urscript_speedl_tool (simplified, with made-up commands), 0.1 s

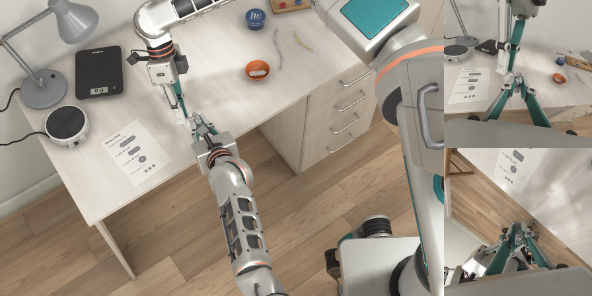R -182 1204 788, 16 90 -40, 13 38 91, 15. L -138 1219 773, -33 43 84, 93 0 36, 15. Camera 1372, -6 87 50, 100 6 0

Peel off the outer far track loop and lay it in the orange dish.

right: speedl(in_tool([0.033, 0.001, -0.018, 0.00, 0.00, 0.00]), a=5)
right: rq_move(255)
left: speedl(in_tool([0.000, 0.000, 0.000, 0.00, 0.00, 0.00]), a=5)
left: rq_move(255)
